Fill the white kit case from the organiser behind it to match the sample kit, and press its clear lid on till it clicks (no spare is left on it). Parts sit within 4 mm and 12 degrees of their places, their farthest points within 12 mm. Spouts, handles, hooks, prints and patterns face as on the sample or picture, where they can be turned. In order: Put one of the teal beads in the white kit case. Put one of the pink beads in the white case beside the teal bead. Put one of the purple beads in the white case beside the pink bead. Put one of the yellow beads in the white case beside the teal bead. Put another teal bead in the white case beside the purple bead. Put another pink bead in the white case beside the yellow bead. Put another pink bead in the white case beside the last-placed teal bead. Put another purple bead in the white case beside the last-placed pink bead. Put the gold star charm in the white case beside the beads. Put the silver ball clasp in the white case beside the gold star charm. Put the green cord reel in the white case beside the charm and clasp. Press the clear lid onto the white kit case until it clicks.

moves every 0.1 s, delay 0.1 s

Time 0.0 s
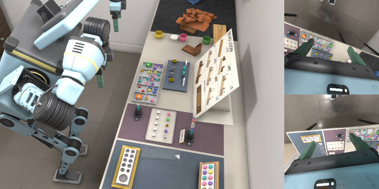C547 R459684446500600501504499600110e431660381 L467686540500600500503500600110e444658608

hold
R500497500e513511502 L500497500e508507498
R499489500e519512504 L500489500e519515494
R500483500e510497503 L500483500500500499500e519511492
R500482500e500485502 L500482500e509497495
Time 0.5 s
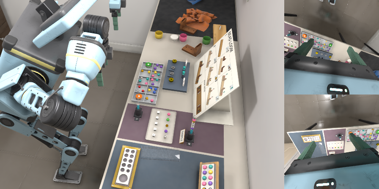C547 R459680446500600501504499600110e435663382 L467682540500600500503500600110e448661607

R499486500e498485501 L499486501500500500500e501490498
R500494500 L500494500500500501500e500494500
hold
hold
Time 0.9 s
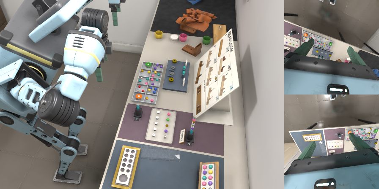C547 R459676446500600501504499600110e435657382 L467678540500600500503500600110e450659606

hold
hold
R492499496
R484500491
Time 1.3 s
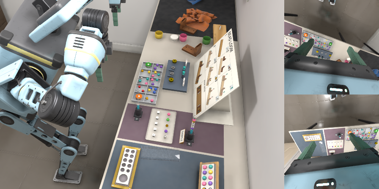C547 R459676446500600501504499600110e435657382 L467678540500600500503500600110e450659606

R475500486
R471500484e478501482
R475500486e479499485
R482499491
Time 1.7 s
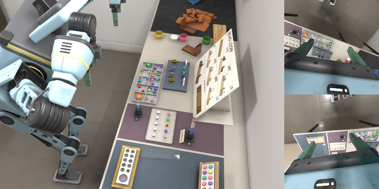C547 R447676439501600501504499600110e426658375 L467678540500600500503500600110e450659606

R491499496
hold
hold
hold
L508507497500502500460e499499501
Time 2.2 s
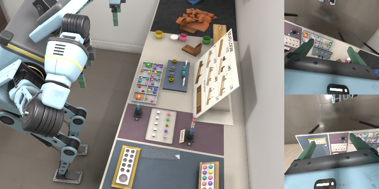C547 R445675438501600501504499600110e425658374 L467678540500600500503500600110e450659606

L517516494500505500460e500499499
L527526492500506500460e502500497
L534533489500506500460e508506492
L541539487500506500460e515515487
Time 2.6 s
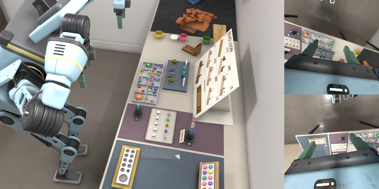C547 R445675438500600501504499600110e425658374 L476686537500600500510500599068e452660604

L545543486500506500460e518521484
L545546485499506500473
L543548486499505500500
R500500500 L541550487500505499500
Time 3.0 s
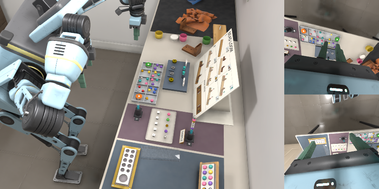C547 R445675438500600501504499600110e425658374 L493703532499600500518501598020e458667598

L539552487500505499500e514523479
L539552487500504500500
L539550487
L531548489499501499500
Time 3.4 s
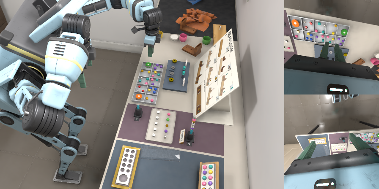C547 R445675438500600501504499600110e425659374 L510725527499600500525500597020e465678588

L520545493
L510535497
L504524499
L501512499
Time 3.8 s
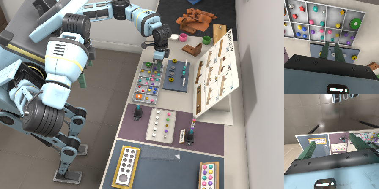C547 R445675438500600501504499600110e425659374 L520745525499600500526500597020e468690581

L500504500
hold
L500500500
hold
L499502502
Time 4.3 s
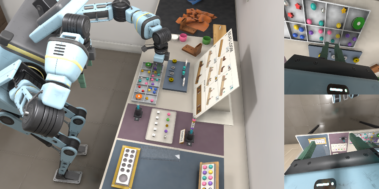C547 R445675438500600501504499600110e425659374 L520747524500600500526500597020e468690581

L499503504
L499504503
L500505501
L500515500
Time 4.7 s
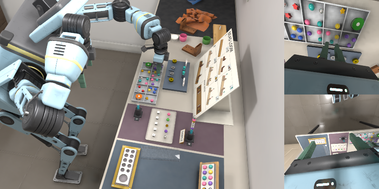C547 R445675438500600501504499600110e425659374 L520749526500600500526500597020e468691582

L500523500
L500518500
hold
hold
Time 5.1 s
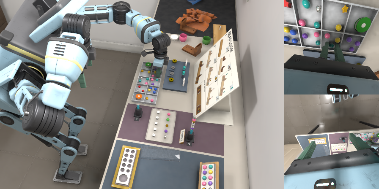C547 R445675438500600501504499600110e425659374 L520756526500600500526500597020e468695582

hold
L500500500500500500480
hold
hold
hold
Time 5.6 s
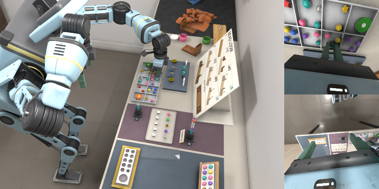C547 R445675438500600501504499600110e425659374 L520756526500600500526500597013e468695582

hold
hold
L500491500
L500480500
L499468497
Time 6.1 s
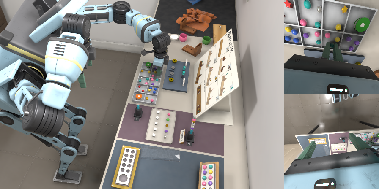C547 R445675438500600501504499600110e425659374 L520753525500600500526500597012e468694582

L498460492
L498457477e502476481
L496459463
L495472456
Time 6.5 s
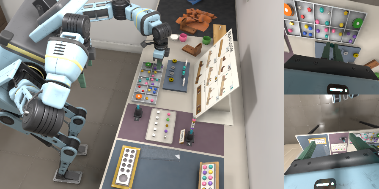C547 R445675438500600501504499600110e425658374 L519736518500600499526501597012e469686578

L496487457
L497494467
L498496478500500500500
L499498489
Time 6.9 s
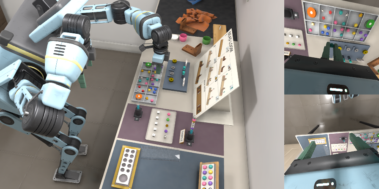C547 R445676438500600501504499600110e425658374 L518730502500600500526500597012e470682563

hold
hold
hold
B501499498
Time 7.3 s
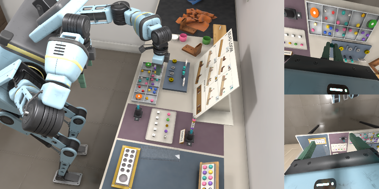C547 R445675438500600501504499600110e425658374 L518729500500600500526500597012e470682560

B502494492
B505488484
B508481475
B510476468
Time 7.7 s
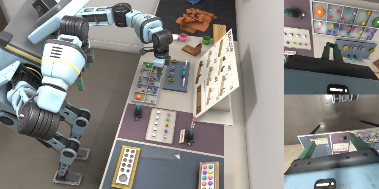C547 R444675432501600501508499600110e423658370 L519729492500600500529501596012e472682555

B511471462
B513468458
B513466455
B513465454
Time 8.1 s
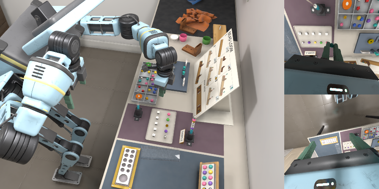C547 R439675410501600501519499598110e412658352 L521729460499600500541500591012e481682530

B514465454
B513467455
B512470459
B511474464
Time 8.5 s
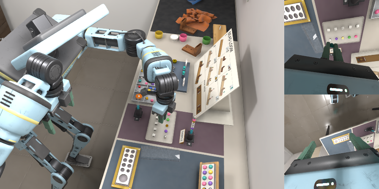C547 R430676382501600501534499594110e391658327 L518729419499600500554500584012e490682491

B509478471
B506484478
B504490486
hold
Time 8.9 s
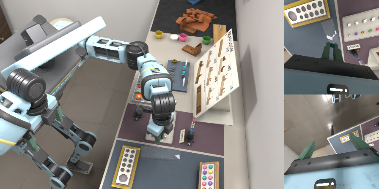C547 R424676370501600501541499591110e383658319 L515729402500600500560500580012e492682476

hold
hold
hold
hold
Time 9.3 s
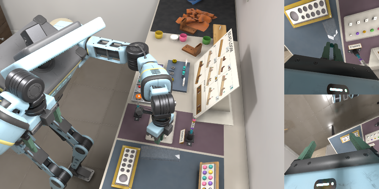C547 R424675371501600501541499591110e382658318 L515729401500600500560500580012e492682474

L490500501500489500500
L478499503500479500500
L467499505501478500500
L458501506501481500500
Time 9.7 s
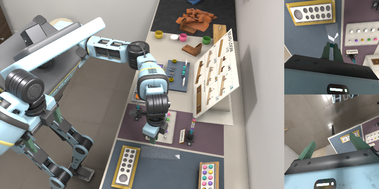C547 R424675370501600501541499591110e382658318 L509729402500600500543500590012e493682476

L455512506501488500500e504503510
L459525506500494500500e503507505
L473536504
L488539501500499501500
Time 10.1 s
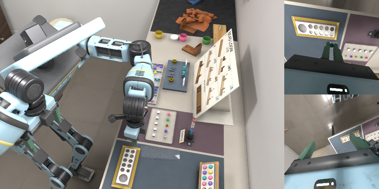C547 R424675370501600501541499591110e381658318 L490738404501600500529499596012e495685480

L496535501500498501500
L499522500
L500511500
hold
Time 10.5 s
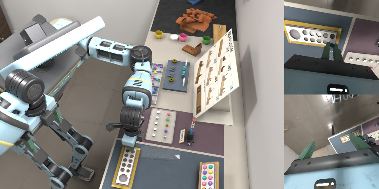C547 R424676370501600501541499591110e381658318 L489749404500600500527500596012e495691480

hold
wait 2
L501501499
L502503499
L502504499
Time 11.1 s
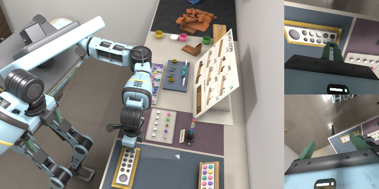C547 R424675370501600501541499591110e381658318 L489750404500600500527500596012e495692480

L501505499
L500508500
L500511500
L500508500
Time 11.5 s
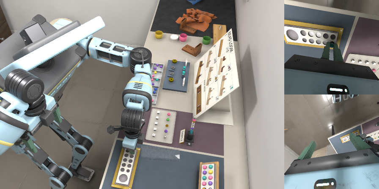C547 R424675370501600501541499591110e381658318 L489754403500600500527500596012e495694480

hold
hold
L500500500500500500510
L500500500500500500507
hold
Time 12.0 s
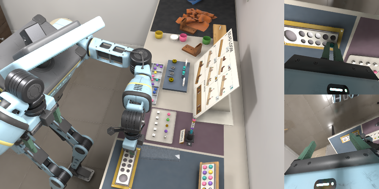C547 R424675370501600501541499591110e381658318 L489754403500600500527500596022e495694480

hold
hold
hold
L500493500
L500484501
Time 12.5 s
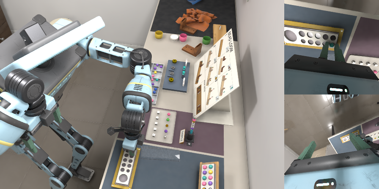C547 R424675370501600501541499591110e381658318 L489754403500600500527500596019e495694480

L501473502e501482500
L504464504500500500480
L513458512
L522458521501499500500
